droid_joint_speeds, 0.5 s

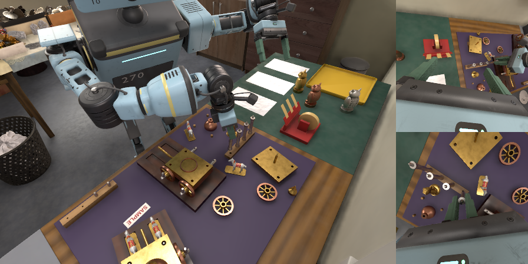R joints 119 -3 -82 71 82 -82 11, 544 132 891, 12 23 -97, 89 -45 0, 16. L joints 16 83 49 132 -90 80 -140, 440 391 1047, 64 -17 -75, -6 -98 18, 110. Torso joints 339. Base. Camera 929 -213 1399, -62 35 -70, 52 86 -3

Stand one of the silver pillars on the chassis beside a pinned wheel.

[0.14, 0.49, 0.08, 0.60, 0.09, -0.20, 0.55, 1.00, 0.00, 0.00, 0.00, 0.00, 0.00, 0.00, 0.00, 0.00, 0.000, 0.000, 0.000, 0.000]
